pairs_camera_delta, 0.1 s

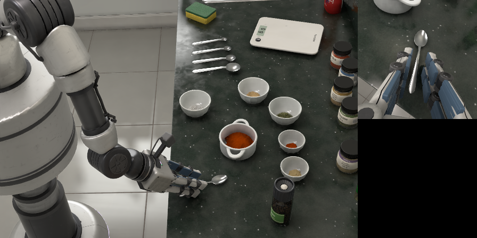R 33 155 1273, 70 28 66, 38 63 -68, 24. Camera 1029, -6 -72 -69

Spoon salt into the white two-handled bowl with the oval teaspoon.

position x=+0 y=+0 z=+0 rotation rx=+0.0 ry=+0.4 rz=+0.3 grip=-24
